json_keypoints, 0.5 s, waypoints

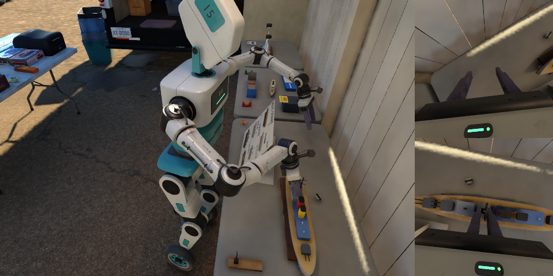R 548 -82 127, 34 9 -93, 25 -97 0, 16. L 548 398 179, 41 -7 -91, -17 -99 0, 71. Base. Camera 479 -948 1016, -30 73 -61, 92 38 0
{"right": {"points": [506.4, -92.7, 239.3, 543.3, -64.4, 127.2, 552.3, -99.5, 127.2]}, "left": {"points": [498.8, 407.0, 288.4, 540.7, 353.6, 179.5, 555.9, 443.3, 179.4]}, "base": [0.0, 0.0, 0.000]}

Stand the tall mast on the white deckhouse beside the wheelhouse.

{"right": {"points": [506.2, -92.6, 229.3, 543.7, -66.3, 117.2, 551.9, -97.5, 117.2]}, "left": {"points": [499.0, 406.4, 288.3, 540.9, 353.0, 179.4, 556.1, 442.8, 179.3]}}
